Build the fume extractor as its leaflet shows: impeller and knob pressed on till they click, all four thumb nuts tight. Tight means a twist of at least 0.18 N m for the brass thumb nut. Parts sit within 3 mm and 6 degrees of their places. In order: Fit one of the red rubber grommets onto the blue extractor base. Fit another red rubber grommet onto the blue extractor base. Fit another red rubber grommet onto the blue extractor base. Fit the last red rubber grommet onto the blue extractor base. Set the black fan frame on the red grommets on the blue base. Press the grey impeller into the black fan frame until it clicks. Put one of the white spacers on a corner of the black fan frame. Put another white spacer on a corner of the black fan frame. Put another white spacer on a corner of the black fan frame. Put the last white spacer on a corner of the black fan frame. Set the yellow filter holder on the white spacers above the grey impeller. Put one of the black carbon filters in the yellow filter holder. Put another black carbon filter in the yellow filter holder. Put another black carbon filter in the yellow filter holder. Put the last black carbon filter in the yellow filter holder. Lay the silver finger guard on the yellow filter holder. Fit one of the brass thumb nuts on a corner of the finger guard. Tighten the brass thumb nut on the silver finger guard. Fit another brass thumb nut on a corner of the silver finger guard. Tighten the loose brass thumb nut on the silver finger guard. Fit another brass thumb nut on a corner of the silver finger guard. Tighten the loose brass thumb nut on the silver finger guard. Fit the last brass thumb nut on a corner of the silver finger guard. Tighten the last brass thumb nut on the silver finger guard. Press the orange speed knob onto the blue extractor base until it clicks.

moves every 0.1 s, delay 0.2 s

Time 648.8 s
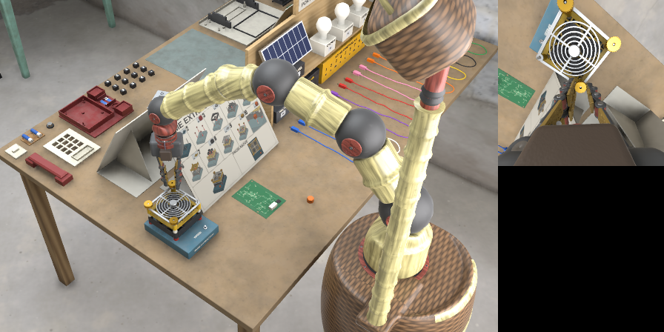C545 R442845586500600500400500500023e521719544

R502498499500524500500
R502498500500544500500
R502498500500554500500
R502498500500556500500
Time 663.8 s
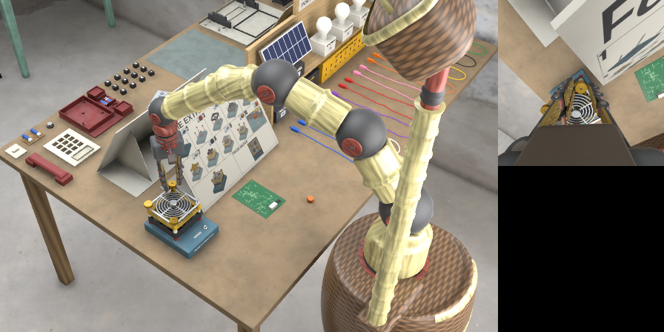C545 R442846586500600500590500543031e521719544

R502498500500445500500
R501498500500445500500
R501498500500444500500
R501499500500444500500
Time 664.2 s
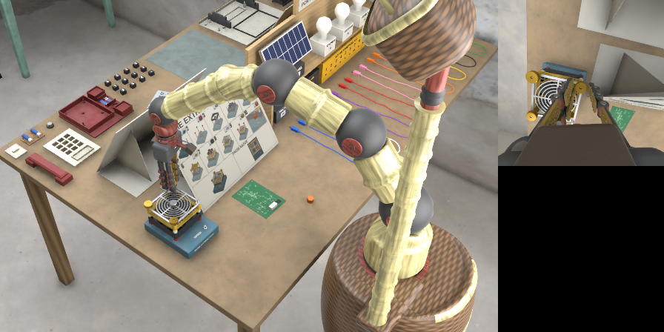C545 R442845586500600500529500596031e521719544

R502499500500445500500
R502498500500445500500
R502498500500444500500
R501498500500444500488
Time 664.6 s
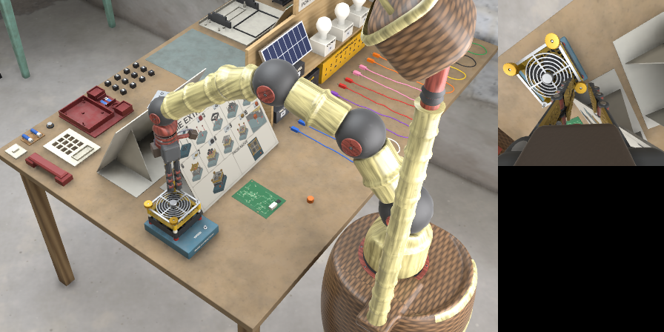C545 R442846586500600500457500590031e521719544

R501498500500445500500
R501498500500449500500
R502499500500468500500
R502499500500488501500
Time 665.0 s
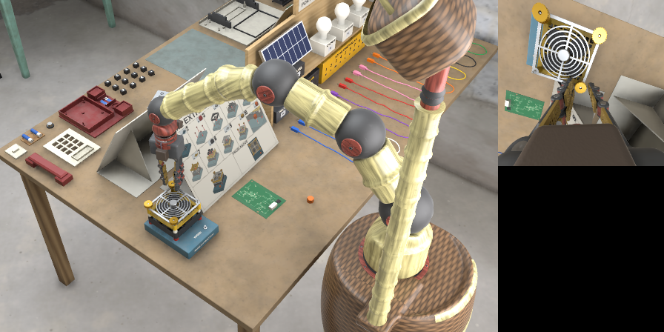C545 R442846586500600500402500519029e520719544

hold
R502498500500500500490
R502498500500501500490
R502498500500504500490
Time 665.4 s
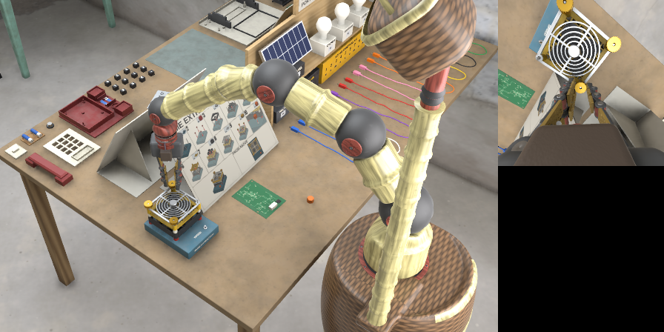C545 R442846586500600500400500500023e521719544

R502498500500523500500
R502498500500544500500
R502498500500554500500
R502498500500556500500
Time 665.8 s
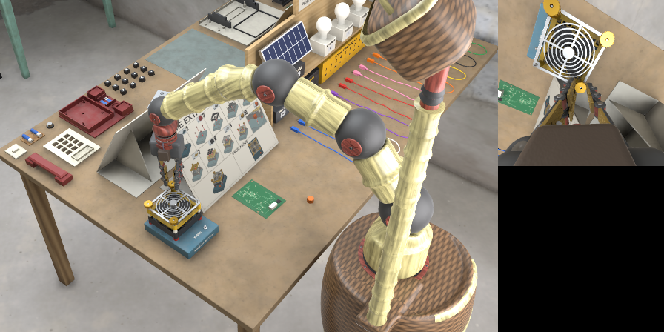C545 R442846586500600500403500524022e521719544

R502498500500556500500
R502498500500555500500
R501498500500555500500
R501498500500556500500
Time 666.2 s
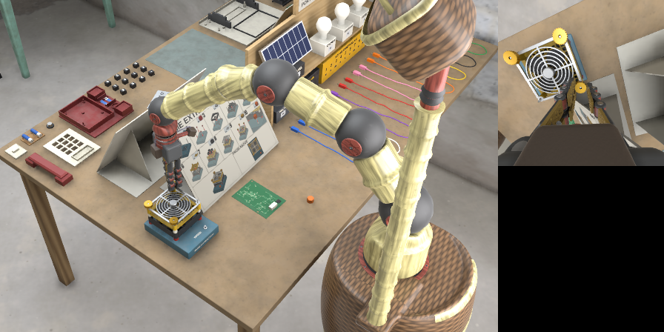C545 R442846586500600500452500588022e521719544

R501498500500556500500
R501498500500556500500
R501498500500556500500
R501498500501556500500
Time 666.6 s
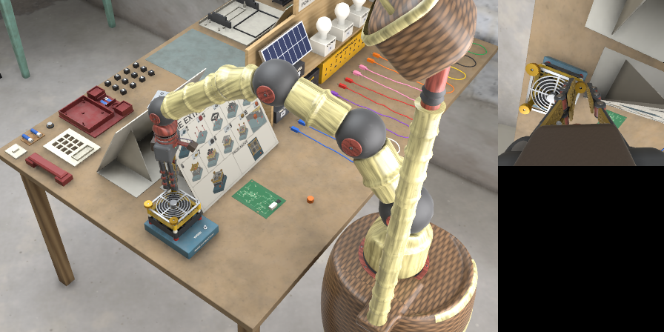C545 R442846586500600500533500594022e520719544

R501498500501555500500
R501498500501555501500
R501498500500556501500
R501498501500556501500
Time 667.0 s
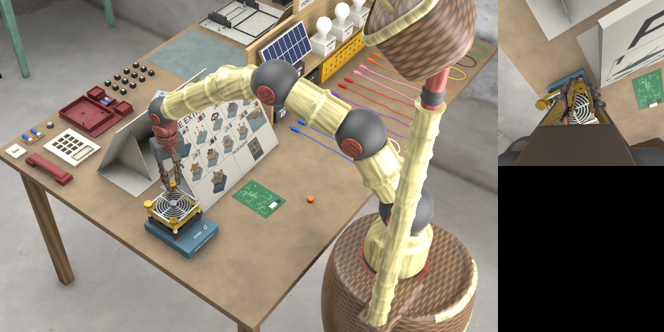C545 R442846586501600500592500538022e520719544

R501498501500556500500
R501498501501556500510
R501498501501555500505
R501498501500551501509
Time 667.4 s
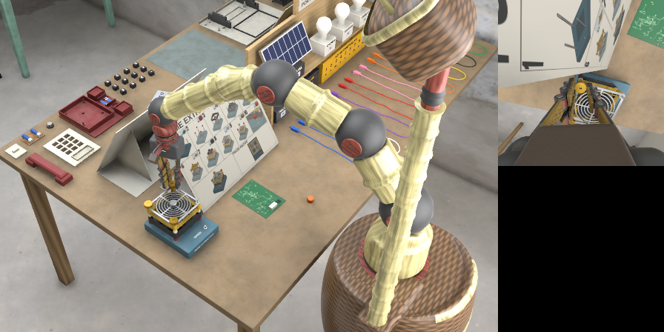C545 R442846586500600500590499457022e520719544

R501498501500533501500
hold
hold
hold
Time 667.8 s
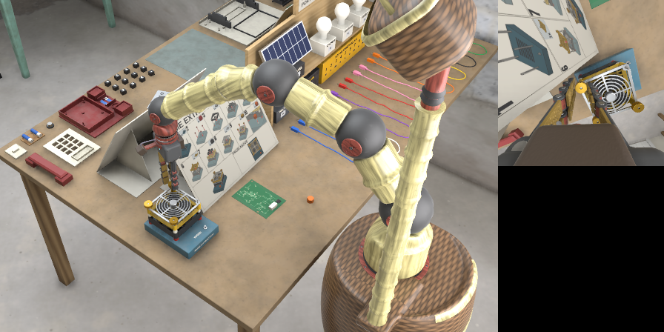C545 R442846586500600500550500413029e520719544

hold
hold
hold
R502498500500477500500
R502498500500454500500
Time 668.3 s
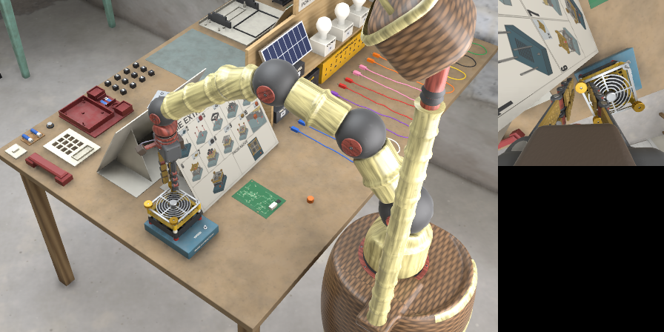C545 R442846586500600500550500413032e521719544

R502498500500445500500
R501498500500445500500
R501498500500445500500
R501498500500444500500
